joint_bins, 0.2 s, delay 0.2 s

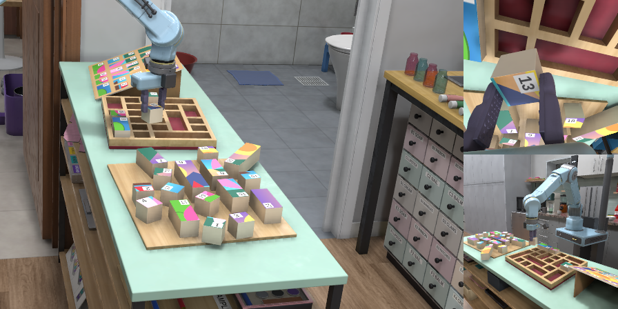R joints -34 48 -24 87 7 59 40, 608 195 106, -1 0 -100, 80 60 -1, 38. Torso joints 485. Base. Camera 678 -1659 763, 6 92 -39, 99 -3 10

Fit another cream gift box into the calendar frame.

123 137 121 118 133 133 154 116 128 128 128 128
